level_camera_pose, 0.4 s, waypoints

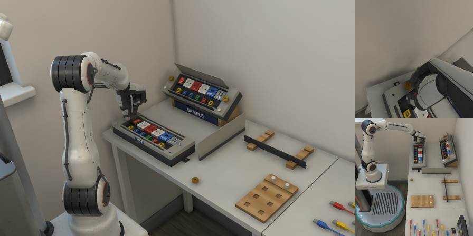R -276 850 1466, 0 100 3, 20 -3 98, 31, tips 22 41 176, 35 96 179, 9 92 178, -14 57 94, -30 55 84. Base. Camera 929, -4 52 85, 100 8 0
R431713616500600503520497598031t500500500i500500500m500500500r500500500l500500500 B500500500

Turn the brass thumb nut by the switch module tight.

R422713621500600502521498598030i499495499m500499500 B500499499
